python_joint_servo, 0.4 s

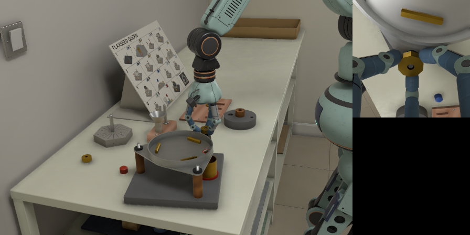R joints -38 38 100 -4 38 79, 402 323 120, 0 0 -100, 79 -61 0, 26, tips 0 -21 145, 19 8 145, -18 12 145. Torso joints 318. Base. Camera 88 1356 647, 33 -85 -41, -94 -34 -5
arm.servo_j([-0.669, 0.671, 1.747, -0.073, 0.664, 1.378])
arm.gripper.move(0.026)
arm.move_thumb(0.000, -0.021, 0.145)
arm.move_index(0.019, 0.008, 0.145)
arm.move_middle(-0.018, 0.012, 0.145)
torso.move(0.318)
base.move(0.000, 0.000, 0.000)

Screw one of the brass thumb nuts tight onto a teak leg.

arm.servo_j([-0.669, 0.671, 1.746, -0.074, 0.666, 2.154])
arm.gripper.move(0.010)
arm.move_thumb(0.000, -0.011, 0.141)
arm.move_index(0.001, 0.005, 0.137)
arm.move_middle(-0.006, 0.000, 0.139)
